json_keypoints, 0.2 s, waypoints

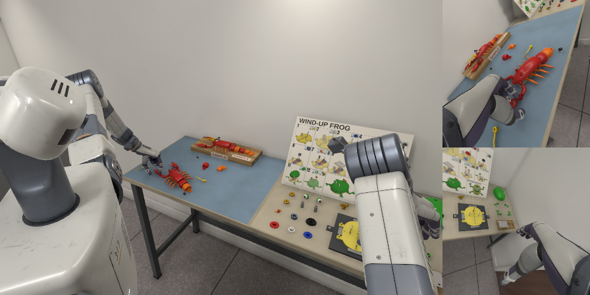R 633 -131 288, 0 0 -100, 100 0 0, 96, tips 15 -12 123, 21 106 124, 4 106 125, -13 107 122, -28 104 102. L 197 664 29, 1 -15 -99, -100 -5 -1, 15, tips 15 -26 124, 15 -68 125, 7 -44 74, -10 -40 66, -21 -39 60. Base. Camera 228 -386 685, 24 85 -48, 96 -29 -3
{"right": {"points": [632.5, -131.3, 408.5, 574.5, -131.0, 288.5, 690.5, -131.0, 288.5], "thumb": [14.9, -12.0, 123.1], "index": [21.1, 105.6, 124.2], "middle": [3.9, 106.3, 125.3], "ring": [-12.5, 106.7, 121.6], "little": [-28.1, 104.4, 102.2]}, "left": {"points": [194.8, 682.5, 147.7, 178.9, 663.7, 28.9, 214.1, 665.3, 29.2], "thumb": [15.2, -25.6, 124.3], "index": [15.4, -67.7, 125.0], "middle": [6.6, -43.9, 74.2], "ring": [-9.8, -40.3, 66.2], "little": [-21.4, -38.9, 59.8]}, "base": [0.0, 0.0, 0.000]}

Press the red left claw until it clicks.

{"right": {"points": [633.0, -128.7, 408.7, 575.0, -128.6, 288.7, 691.0, -128.7, 288.7]}, "left": {"points": [194.7, 683.2, 141.7, 176.9, 663.8, 23.2, 213.2, 665.5, 23.1], "thumb": [15.4, -26.0, 124.3], "index": [15.0, -68.7, 125.6], "middle": [6.5, -44.0, 74.4], "ring": [-9.9, -40.4, 65.6], "little": [-20.8, -39.0, 59.1]}}
